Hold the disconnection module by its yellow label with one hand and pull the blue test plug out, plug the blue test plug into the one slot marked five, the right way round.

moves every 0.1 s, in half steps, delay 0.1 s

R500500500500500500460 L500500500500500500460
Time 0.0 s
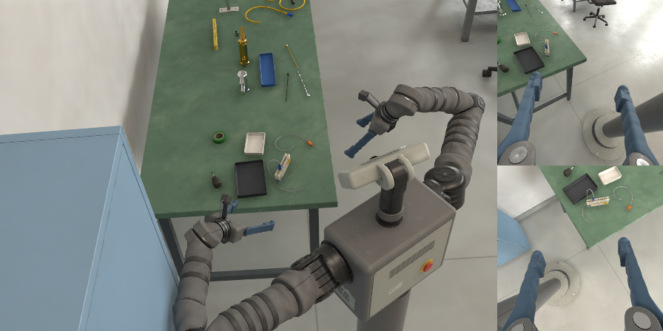C547 R551838583449582525539496592124e645830601 L468850522550555568580503440124e437806394

R494508506501496498460 L505490497501504503460
R484520516502490494460 L513472494503508509460
R468538534504480487500 L528434484510518522460
R452554550508470482500 L548394469517530539460
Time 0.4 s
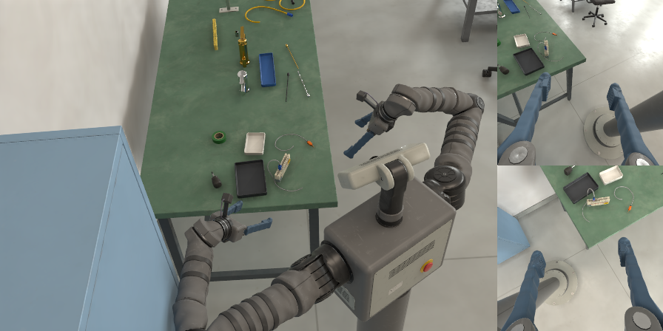C547 R549840585450583524534494594111e644831601 L469846521550555567577507437084e438805394

R440570562509462478460 L562366453522538554462
R431582570511458474462 L571354439526542563500
R427588575511454472500 L572356427529540571500e547484459
R424592578511454472500 L567360419533536574500e556490451
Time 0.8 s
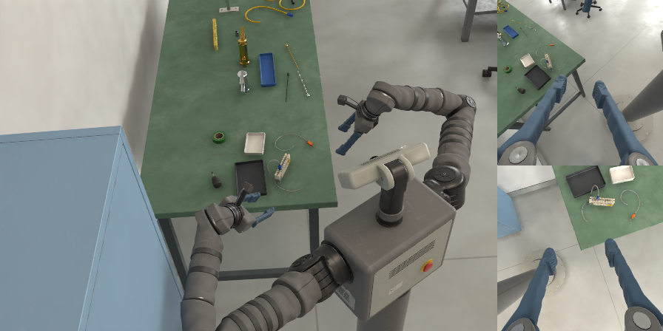C547 R539852595458589517512486598066e637833604 L479824512544562565556538426046e443802389

R423592580511452472500 L563368411535530579500
R423592580514452471500 L558374406537524580500
R423592582514452471500 L551382401541518581500
R423590580514452471500 L547386395543512580500
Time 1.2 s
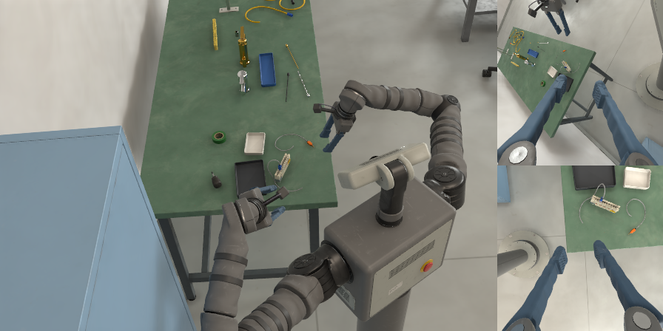C547 R527866608469594512483482597047e625835607 L488804498526563573522570432046e454802379

R423590582514452471500 L543394390548506579500
R423590582513452473500 L543400383549500575500e545584452
R423590582513452473500 L543410375552494572500
R424590583513452473500 L546420368556488567500
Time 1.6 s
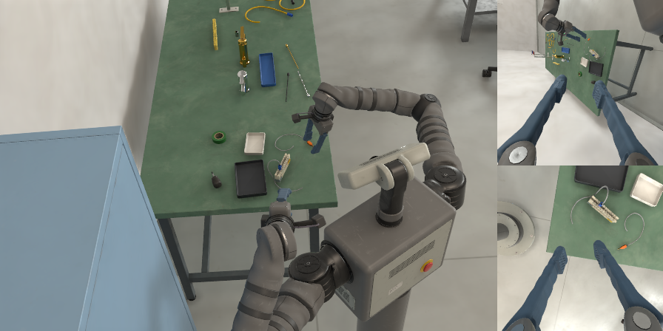C547 R516879619480597511459481589047e613834609 L493789483506550586492586450046e460811373

R424590583514452471500 L548436362560486562500
R423588582514452471500e369506482 L549454358561484558500e506620494
R424590583514452471500 L547472358562482554500
R424592583514452471500 L547488358563478550500
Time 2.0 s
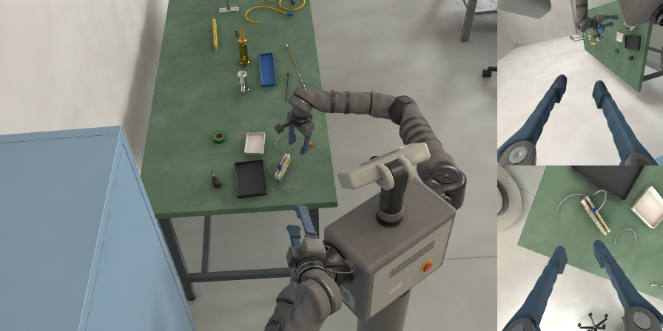C547 R505893632493599513435486574047e594834608 L500779461486518597464591478046e463828369

R433594577513452473500 L543506363567478547500
R441594569513454475500 L539522370568478543500
R458590556514460477500 L536536377570478542500e457602553
R476584542513464481500 L533546387573480541500e450590562
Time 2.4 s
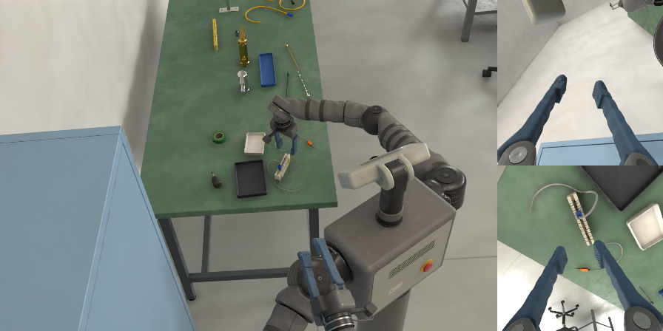C547 R495908644504598517416494555047e571837602 L507780440475477594443582505046e460846373

R491572528509472484500 L529546400567484539500e445568564
R498556518508478490500 L527540418556490535500e438530560
R501538511504486493500 L521528442541494530500e441492544
R501520504 L517518461526498523500e451468528
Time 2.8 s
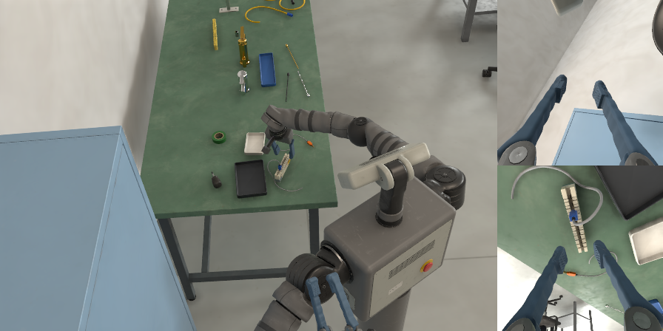C547 R493919649510597523409500541047e559842595 L511787424477440577427562527046e451858383

L511510478516500516500e467468517
Le483478507
hold
L501500498
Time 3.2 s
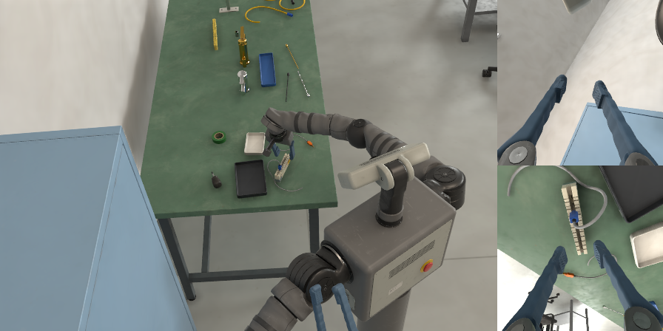C547 R493921649510597524408500539047e558843594 L513788420483431571421553532046e444853387

hold
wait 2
L501498498
L503496497499502504500
L505492491499504508500
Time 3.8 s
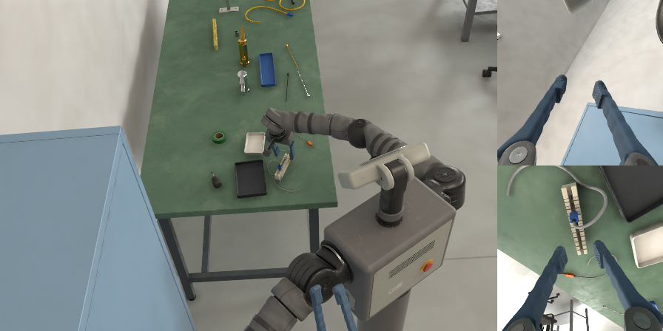C547 R493921649510597524408500539047e559843594 L513788420483431571421553532046e444853387

L509486486498506512500e477452507
L511480480499508516500e469434511
L514472475499510521500e466416514
L518466472499512523500e462400519
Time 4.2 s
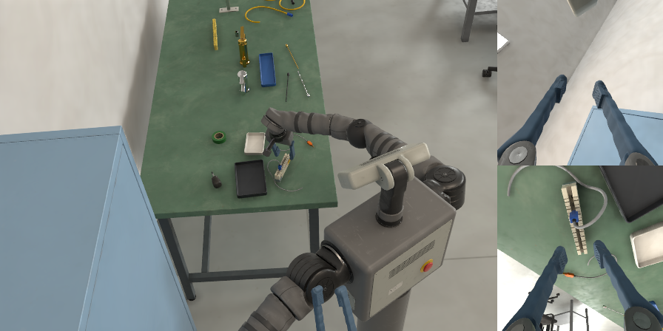C547 R493921649510597524408500539047e559843594 L514786418490431572419548534046e441847388

L523460470498514527500
L525456468497516528500
L530450468496518530500e473358537
L533446471496520530500e481346544
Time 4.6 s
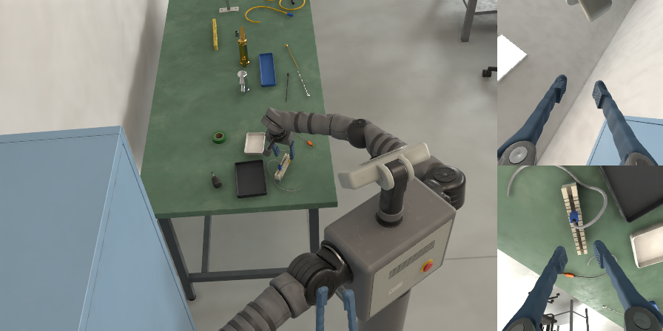C547 R493921649510597524408500539047e558843594 L518779412508432573416534542046e434825393

L538442473494520532500e493340548
L542442476492520531500e504340552
L544440481490520530500e517344556
L549440487491520528500e527348557
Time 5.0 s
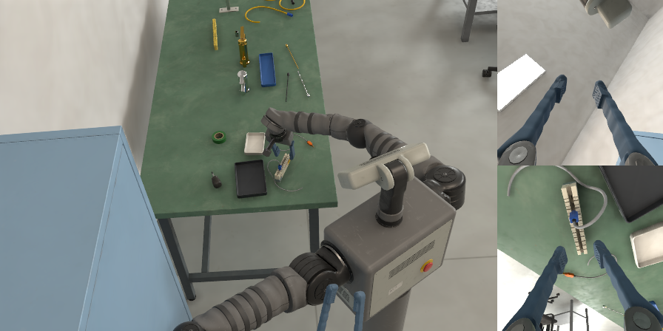C547 R493921649510597524408500539047e558843594 L524770408528438573416522550046e434800401

L554442490489518526500e538356559
L554446495490518524500e546366557
L555452499489516522500e551380555
L552456502489514520500e552396553
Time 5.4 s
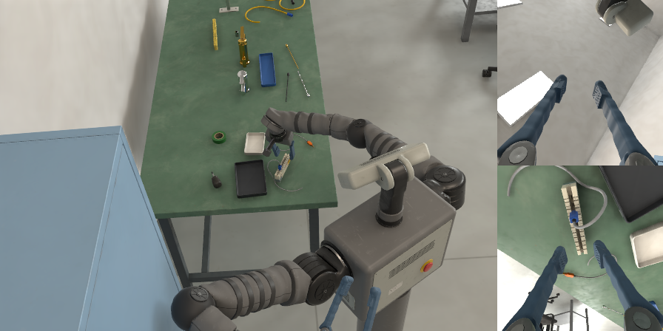C547 R493921649510597524408500539047e558843594 L531762407542446573419514556046e439783408

L549464504490512518500e552412547
L543470504491508514500e548426541
L536476506494506513500e540442532
L528482505495504509500e530460525
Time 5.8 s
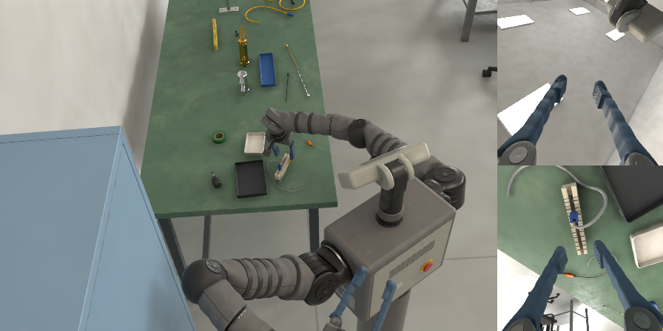C547 R493921649510597523408500539047e559843594 L539756407552456573421509561046e449765417

Le518476514
hold
L504498501
L502500501
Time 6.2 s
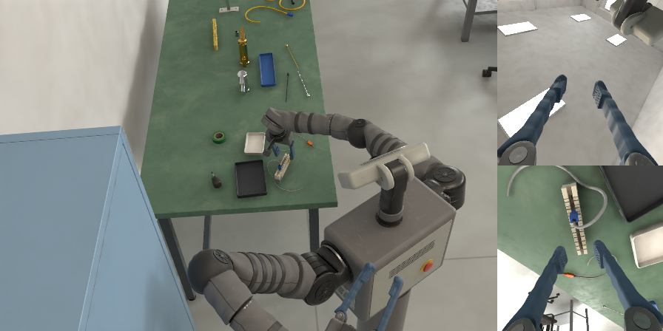C547 R493921649510597524408500539047e559843594 L542754407553458573422508562046e451762418

hold
hold
R501514504503500499490 L497490516494498500500
R500528506505500497500 L493476535487496500500
R501546509508498496500 L483450577473490499500
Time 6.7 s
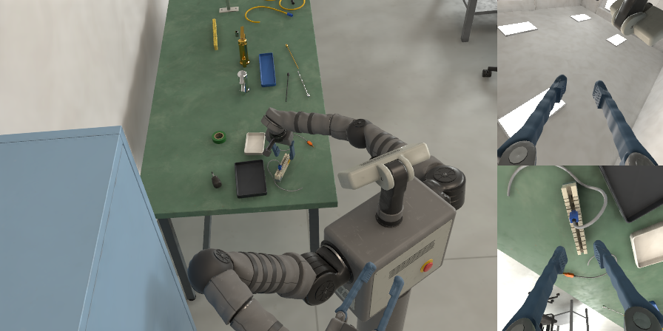C547 R493922650510597524408500539047e558844593 L542754408553459574421509561046e451762420

R503552511509498497500 L475432614462484500500e482488568
R503554511 L468422643452482499500e479488582
R503550509504500499486 L463422658448482500500e480490586
R502540507 L458426665448484500500e478496585
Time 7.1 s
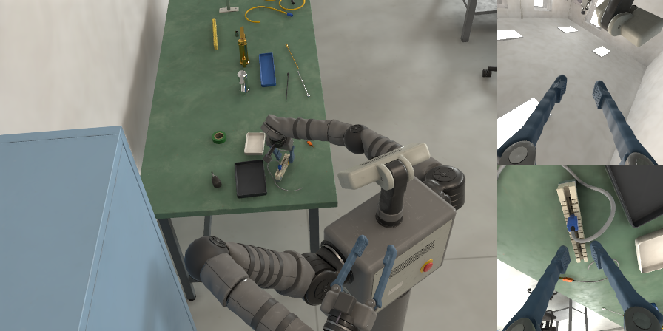C547 R494929651512595527408500539037e556848591 L539745423548472583418518554046e449760427

R501532503 L458434667448484498500e481500584
R504518501497504503500 L458444672450486498500e483502583
R509510497490510505500 L457454675450488498500e485504584
R518504491477522511500 L460470679450490498500e488506587
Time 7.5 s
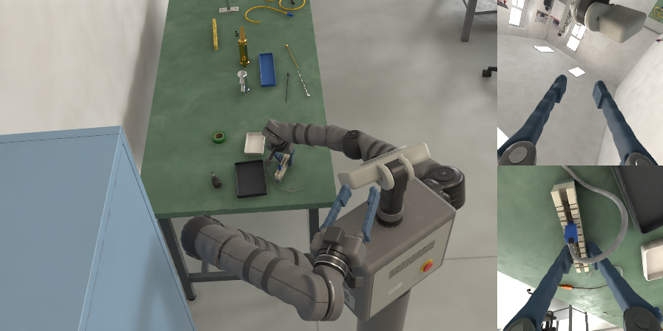C547 R494934652512596527408500540023e554851589 L532733452540501592413533537046e445760445

R526502485465532518500 L464486680448492498500e492506588
R532502481456540524500 L470506682448494500500e495508591
R533502477455542529500 L474524681445494501500e497512594
R530500472456544532500 L475542679447496501500e498518596
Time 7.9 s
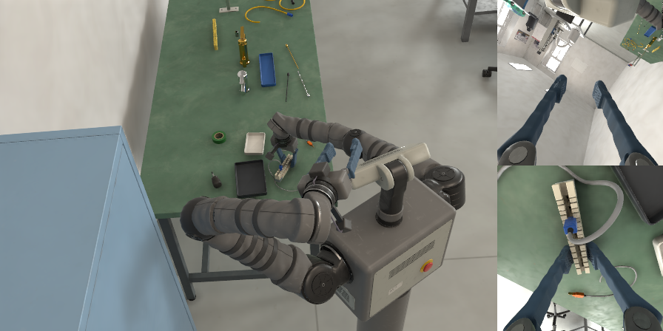C547 R498935649505600508416500555023e557851591 L527731481536528589412542523046e445761459

R530498472457544534500 L474554675448496500500e496524596
R526496471458544537500 L471564672450496498500e494532595
R525498468460544539500 L468574666453496497500e491540592
R523496468463544543500 L468588660454496498500e490546589
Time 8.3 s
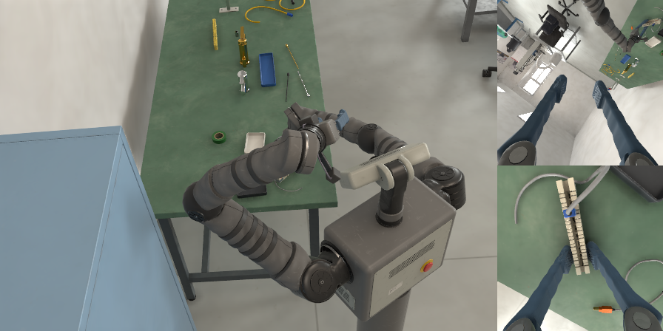C547 R502935645485598487432500573023e575855599 L523739508535553578412546508046e444765474

R524494466466546546500 L471602653456498500500e491550585
R522492465469546549500 L473614645457498503500e492554582
R519492466471546549500 L476624637461498504500e493556578
R517492468476542547500 L478632632463496505500e495558574
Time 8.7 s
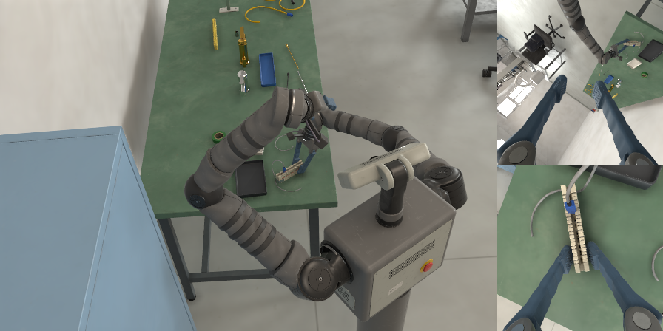C547 R505935640462590478449499586023e593863601 L520753530534568565411546498046e443771484

R514492471480538542500 L480638626464496507500e498560571
R510492476487528534500 L480642620468498508500e499562567
R506494483489520526500 L479646615470498509500e502564566
L478650611472498508500
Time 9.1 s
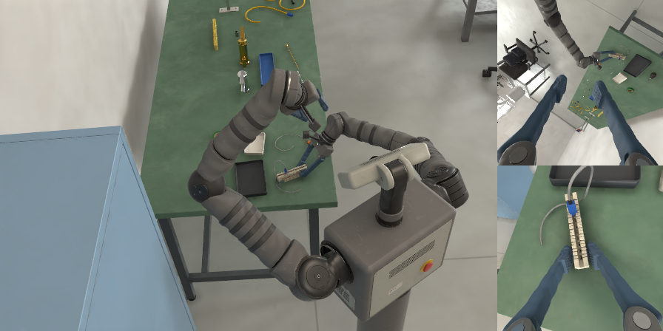C547 R508933635436574480470500595023e615876595 L517777553530582548410541487046e443783499

L479652609474498508500
R501500498499502504500 L478654606478496510500
L479656603480496510500e510568554
L478658600482496511500e512572552
